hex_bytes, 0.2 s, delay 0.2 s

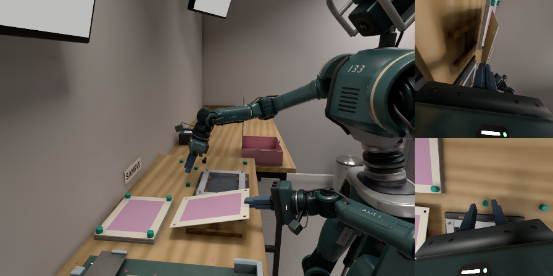R -76 404 966, -36 93 -5, -13 0 99, 33. L 118 395 688, -89 22 39, -22 -97 3, 1. Base. Camera 482, 0 28 96, 100 0 0

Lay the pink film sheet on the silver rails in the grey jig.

800800800800800800B2578C8558A4818638867FFA800800800
